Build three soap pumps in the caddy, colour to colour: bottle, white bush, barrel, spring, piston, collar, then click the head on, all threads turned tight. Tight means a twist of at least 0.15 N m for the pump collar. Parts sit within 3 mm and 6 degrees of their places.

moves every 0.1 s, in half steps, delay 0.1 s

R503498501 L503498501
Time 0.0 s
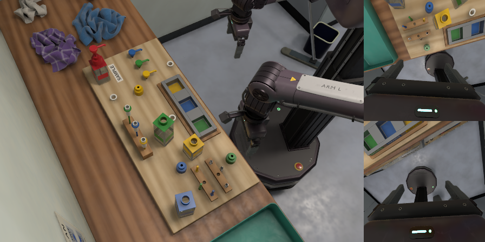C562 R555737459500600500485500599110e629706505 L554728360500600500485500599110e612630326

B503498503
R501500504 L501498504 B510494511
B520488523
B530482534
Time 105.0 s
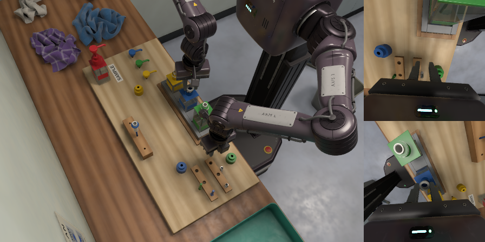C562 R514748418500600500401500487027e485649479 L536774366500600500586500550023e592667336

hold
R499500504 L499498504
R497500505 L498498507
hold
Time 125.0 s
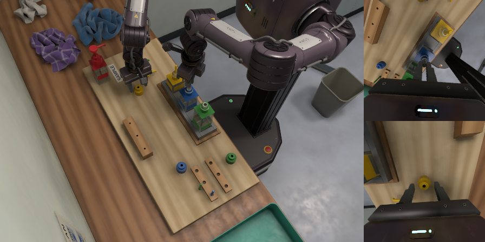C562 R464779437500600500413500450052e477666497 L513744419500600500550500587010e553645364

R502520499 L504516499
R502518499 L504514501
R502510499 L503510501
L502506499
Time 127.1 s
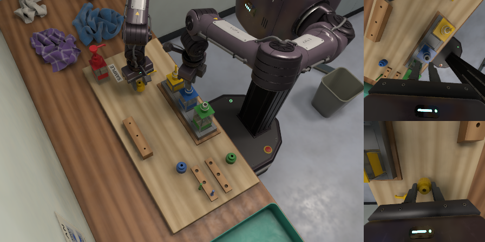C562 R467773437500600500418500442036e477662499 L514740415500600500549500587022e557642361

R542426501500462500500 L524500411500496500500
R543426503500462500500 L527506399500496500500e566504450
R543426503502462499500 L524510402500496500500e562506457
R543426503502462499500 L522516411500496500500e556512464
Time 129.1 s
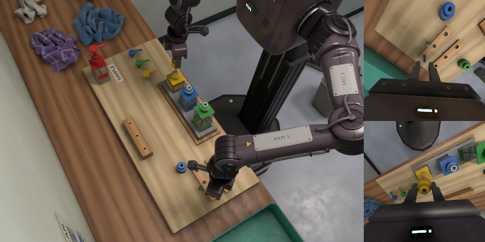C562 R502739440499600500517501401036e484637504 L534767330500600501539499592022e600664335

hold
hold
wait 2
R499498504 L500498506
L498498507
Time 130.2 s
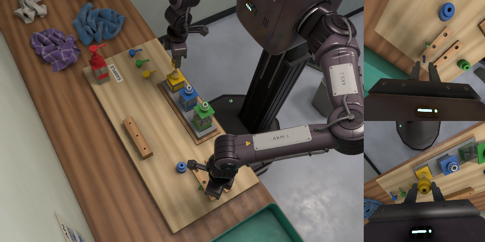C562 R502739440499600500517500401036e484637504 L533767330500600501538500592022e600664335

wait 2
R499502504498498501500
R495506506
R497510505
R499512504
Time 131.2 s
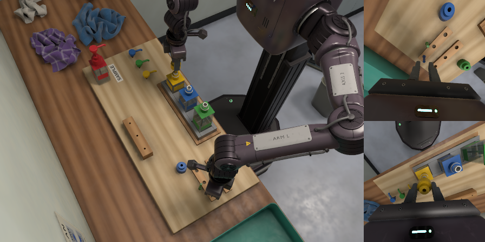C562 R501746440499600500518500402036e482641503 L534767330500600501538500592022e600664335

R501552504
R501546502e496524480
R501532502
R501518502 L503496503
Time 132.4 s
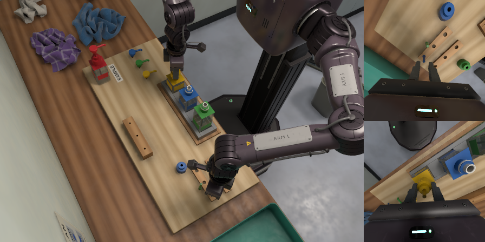C562 R501757440499600500495500400036e480648500 L534767330500600501538500592022e600664335

R501502502499606498500
R501502502498608501500
R501502502498608501500e494524506
R501502504497608499500
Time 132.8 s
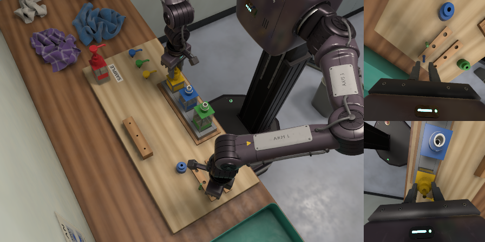C562 R501757440499600500426500433036e479653501 L534767330500600501538500592022e600664335

R501502504498606501500
R501502504498606501500e497520503
R499502503500608500500
R499502503500608500500
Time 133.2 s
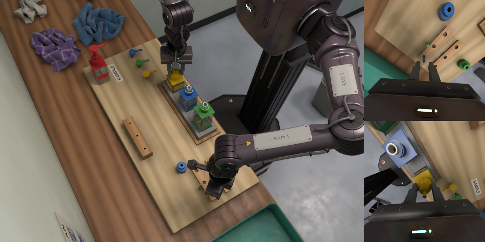C562 R501757440500600500401500517036e478658503 L534767330500600501538500592022e600664335

R499502504498600501511e499520503
R499502504498562501500
R499502504501522502500
R499502504501506502500
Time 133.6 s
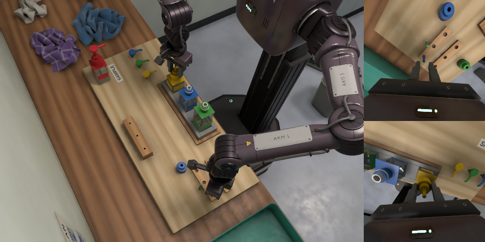C562 R501757440500600500420500559036e477660505 L534767330500600501538500592022e600664335

hold
hold
R501498504500492500500
R501498502500454500500
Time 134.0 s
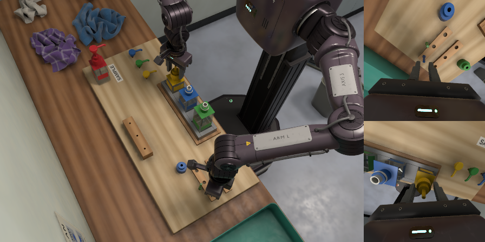C562 R501758441500600500419500559047e477660504 L534767330500600501538499592022e600664335

R501498502500416500500
R503498501500398500500e503480491
R503498501500394500500
R501498502500394500500
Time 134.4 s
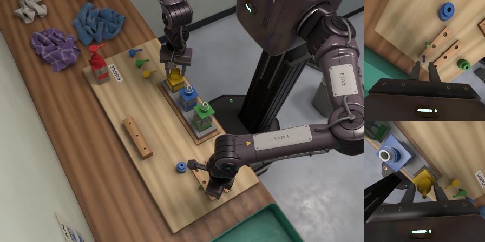C562 R501757440500600500400500502047e478658503 L534767330500600501538500592022e600664335

R501500504500394500500e504480492
R501500504500394500500
R501500504500394500500
R501498502500394500500e507476489
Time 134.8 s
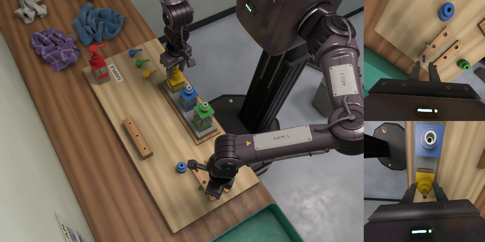C562 R501758440500600500429500429047e479654502 L534767330500600501538500592022e600664335

R501498502500394500500
R501498502500394500500
R501500504498394501500e508476491
R501500504498394501500
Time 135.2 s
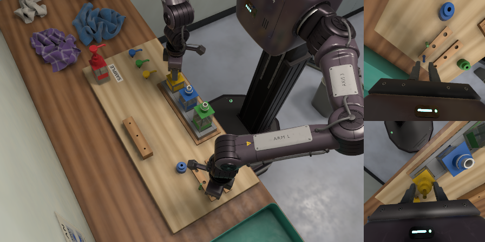C562 R501758440500600500512500401047e481647499 L534767330500600501538499592022e600664335

R501498502500394500500
R501498502500394500500
R501498502500394500500e510478486
R501500504500394500500e506486492
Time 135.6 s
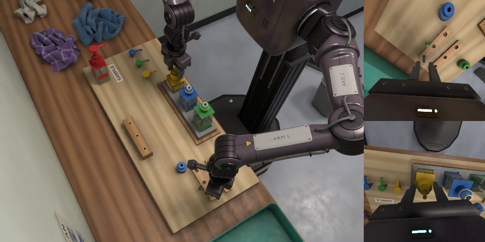C562 R501757440500600500573500432047e482644498 L534767330500600501538500592022e600664335

R501500504500394500500e501498496
R501500504500396500500
R501498502500396500500e498506501
R501498502500394500500
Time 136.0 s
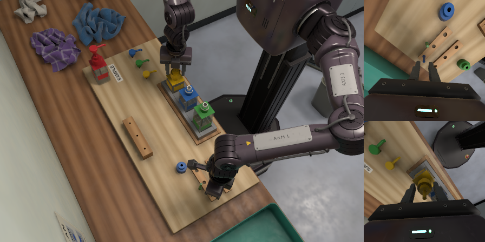C562 R501758440500600500600500505047e483641496 L534767330500600501538500592022e600664335

R501500504500394500500e496506501
R501498504500394500500
R501500502500394500500e498502501
R501500502500394500500e498506501
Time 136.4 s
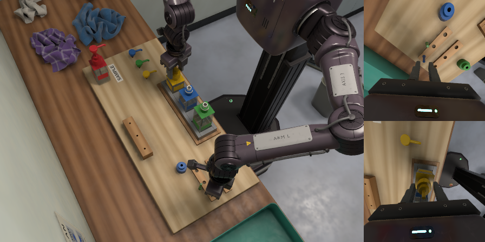C562 R501757440500600500565500576047e483642496 L534767330500600501538500592022e600664335

R501498502500394500500
R501498502500394500500
R501498504500402500500
R501498504500438500500
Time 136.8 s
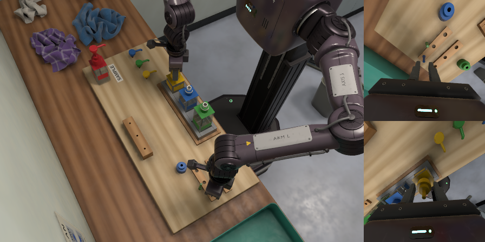C562 R501757440500600500492500600047e484640496 L534767330500600501538500592022e600664335

hold
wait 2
R501500502500500500483
hold
hold
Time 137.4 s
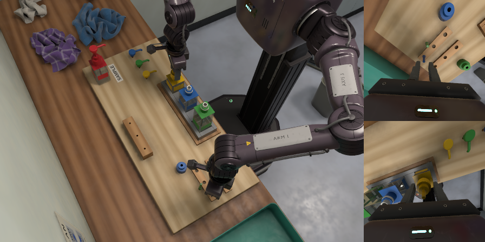C562 R501757440500600500474500596047e485639495 L534767330500600501538500592022e600664335

hold
hold
hold
hold
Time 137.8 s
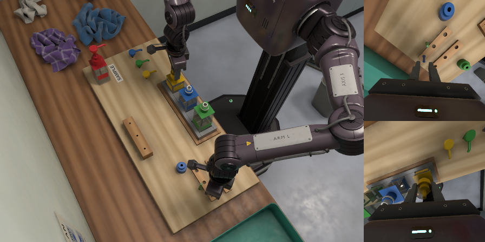C562 R501757440500600500474500596036e485639495 L534767330500600501538500592022e600664335

hold
R501500504498524501500
R501500504498566501500
R501500504500596500500
R501500502500606500500e488524508
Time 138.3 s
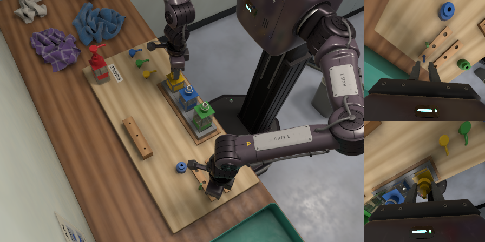C562 R501757440500600500496500600036e484640496 L534767330500600501538499592022e600664335

R501500502500606500500
R501500502500606500500
R501500504498606501500e491522511
R499500504498606501500
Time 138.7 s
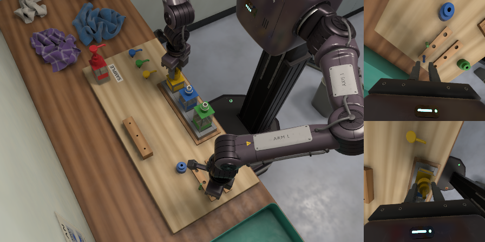C562 R501758440500600500569500572036e481646498 L534767330500600501538500592022e600664335

R499500503500606500500
R499500503500606500500
R501500502501606502500e494520502
R501500504501606502500
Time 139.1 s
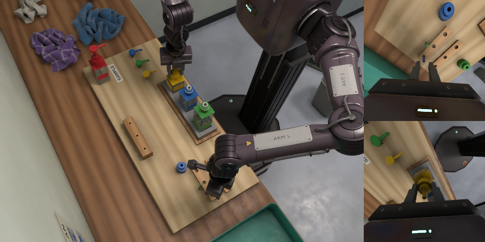C562 R501758440500600500600499490036e479652501 L534767330500600501538500592022e600664335

R501500504501606502500
R499500504500606500500e496520501
R499500504500606500500
R501500504501606502500
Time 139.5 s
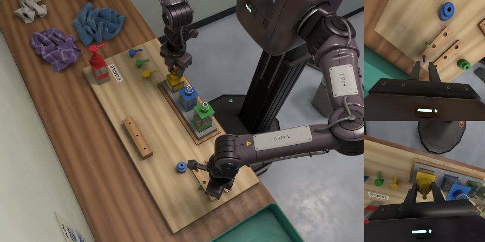C562 R501758440500600500569500428036e478655503 L534767330500600501538499592022e600664335

R501500504501606502500
R501500504500606500500e498516501
R501500504500606500500
R501500504502606499500
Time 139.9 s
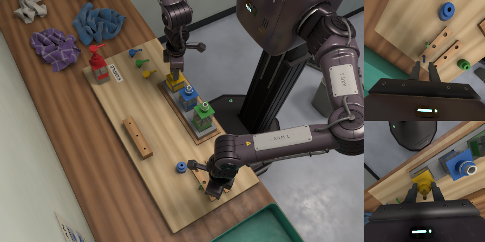C562 R501758440500600499486499401036e477661505 L534767330500600501538500592022e600664335

R501500504502606499500e499500496
R501500504500606500500e501490496
R501500504500606500500
R501500504500606500500e498506501
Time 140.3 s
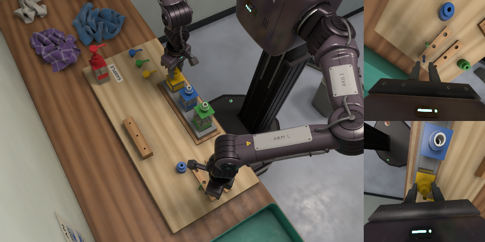C562 R501758440500600500426499433036e477661504 L534767330500600501538499592022e600664335

R499500503500606500500e499492498
R501500502500606500500
R501500502500606500500e497512503
R501500504500606500500
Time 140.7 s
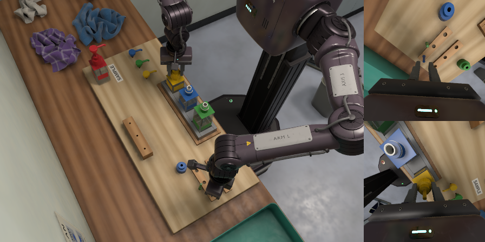C562 R501758440500600500400500507036e477661504 L534767330500600501538500592022e600664335

R501500504500582500500
R501500504500540500500
hold
hold
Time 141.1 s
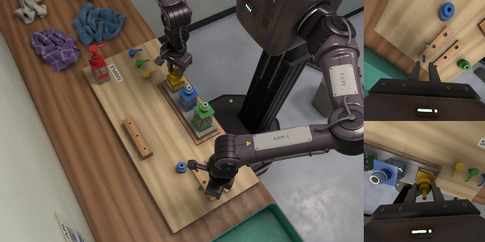C562 R501758440500600500420500560036e477664505 L534767330500600501538500592022e600664335

R501500502500498500511
hold
hold
hold
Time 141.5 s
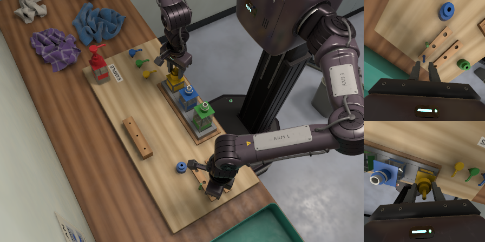C562 R501758440500600500420500560046e477664505 L534767330500600501538500592022e600664335

R501498504498494501500
R501498504498456501500e503488495
R501498502500416500500
R501498502500398500500
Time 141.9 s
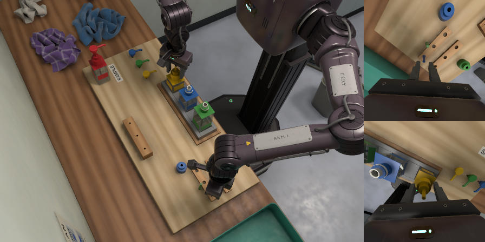C562 R501758440500600500408500540047e477663505 L534767330500600501538500592022e600664335

R501500502500394500500e503484491
R501500502500394500500
R501498504501394502500
R501498504500394500500e504476492
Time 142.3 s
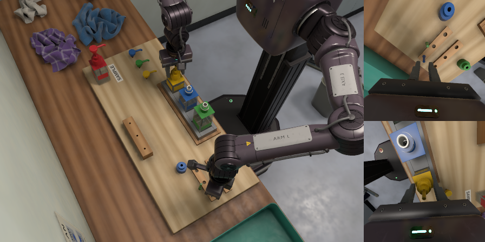C562 R501758440500600500407500463047e477660504 L534767330500600501538499592022e600664335

R501498504500394500500
R501498502500394500500
R501500502500394500500
R501500504500394500500e505478490
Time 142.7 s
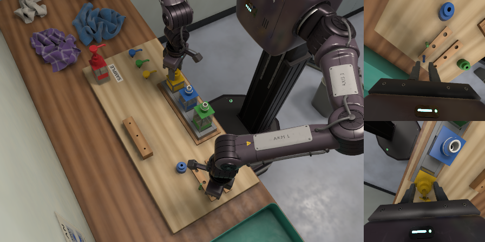C562 R501758440500600500463500407047e478655502 L534767330500600501538499592022e600664335

R501498504500394500500
R501498502500394500500
R501500502500394500500e507478489
R501500502498394501500
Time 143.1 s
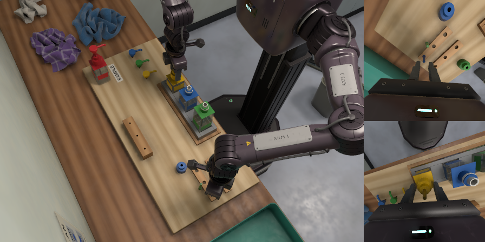C562 R501758440500600500541500409047e480651500 L534767330500600501538500592022e600664335

R501498504498394501500
R501498504500394500500e510478484
R501498502500394500500
R501498502500394500500
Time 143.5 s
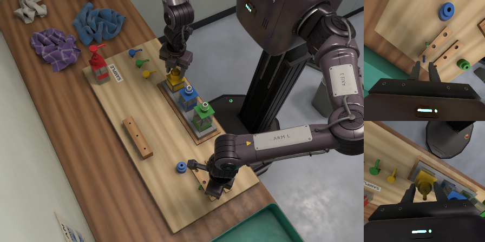C562 R501758440500600500594500466047e481645498 L534767330500600501538500592022e600664335

R501500504500394500500e504494492
R501500502500394500500
R501500504500396500500e499504498
R501498504500394500500e498506501
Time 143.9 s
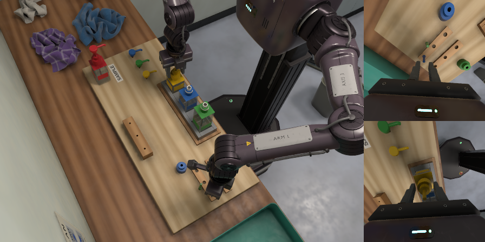C562 R501758440500600500590500544047e483642496 L534767330500600501538500592022e600664335

R501498504500394500500e499502498
R501498502500394500500e498502501
R501500502500394500500
R501500502500394500500
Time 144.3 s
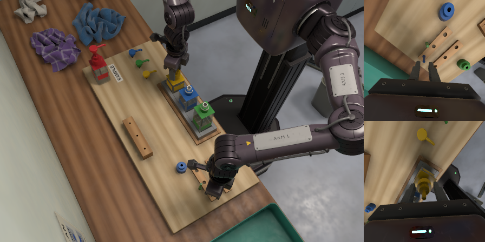C562 R501758440500600500521500598047e483642496 L534767330500600501538500592022e600664335

R501498504500402500500
R503498503500440500500
R501500502500478500500
hold
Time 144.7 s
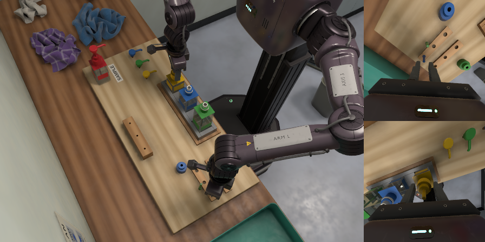C562 R501758440500600500473500596047e484639495 L534767330500600501538500592022e600664335

hold
R501498504500502500483
hold
hold
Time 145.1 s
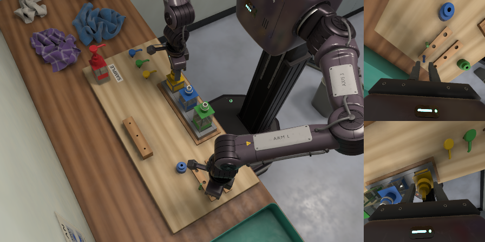C562 R501758440500600500474500596047e484639495 L534767330500600501538500592022e600664335

hold
hold
hold
R501500502498506501500
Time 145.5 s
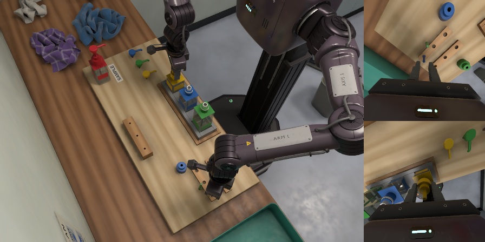C562 R501758440500600500474500597036e484639495 L534767330500600501538500592022e600664335

R501500502498544501500
R501500502498584501500
R501500502498602501500
R501500504500606500500
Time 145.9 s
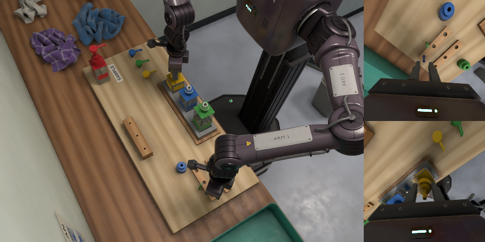C562 R501758440500600500516500599036e483642496 L534767330500600501538500592022e600664335

R501500504500606500500e490520509
R501500504500606500500
R501500502500606500500
R499500503500606500500
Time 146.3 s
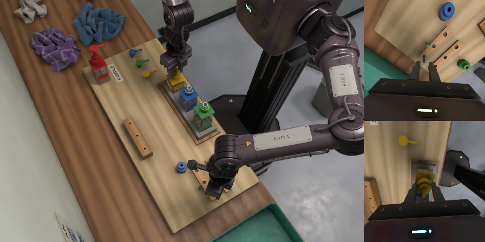C562 R501758440500600500582500557036e481647499 L534767330500600501538499592022e600664335

R499500503498606501500
R501500504499606503500e494520506
R501500504501606502500
R501500502500606500500
